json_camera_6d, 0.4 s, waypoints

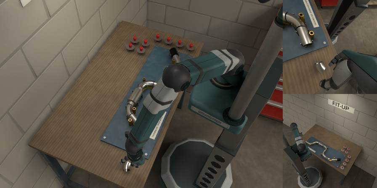R -64 344 1267, -60 49 63, 80 34 49, 34, tips 15 13 124, 15 81 125, 6 43 74. Base. Camera 2162, 0 -60 -80
{"arm": {"position": [-0.064, 0.344, 1.267], "rotation": [-0.030, -0.800, 0.599, 0.800, 0.340, 0.495], "gripper": 0.034, "thumb": [0.015, 0.013, 0.124], "index": [0.015, 0.081, 0.125], "middle": [0.006, 0.043, 0.074]}, "base": [0.000, 0.000, 0.000]}

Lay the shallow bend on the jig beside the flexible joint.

{"arm": {"position": [-0.064, 0.350, 1.275], "rotation": [-0.029, -0.799, 0.601, 0.797, 0.344, 0.496], "gripper": 0.035, "thumb": [0.015, 0.013, 0.124], "index": [0.015, 0.081, 0.125], "middle": [0.006, 0.044, 0.074]}, "base": [0.000, 0.000, 0.000]}
